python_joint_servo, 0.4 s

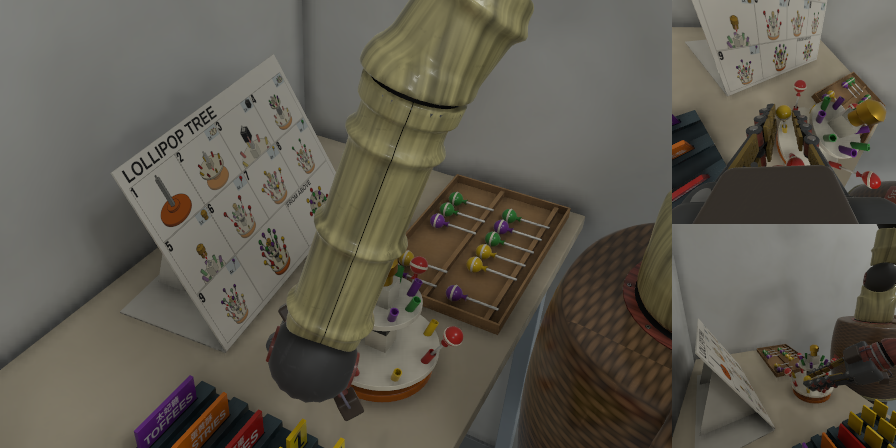R joints -55 11 68 84 -67 58 129, 435 196 112, 55 -58 -60, -42 -81 41, 26. Torso joints 327. Base. Camera -51 712 788, 53 -61 -59, -76 -65 0
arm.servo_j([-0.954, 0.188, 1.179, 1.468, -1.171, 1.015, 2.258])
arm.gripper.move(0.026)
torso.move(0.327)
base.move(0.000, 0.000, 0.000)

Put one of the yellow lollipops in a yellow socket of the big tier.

arm.servo_j([-0.957, 0.180, 1.174, 1.474, -1.162, 1.017, 2.251])
arm.gripper.move(0.041)
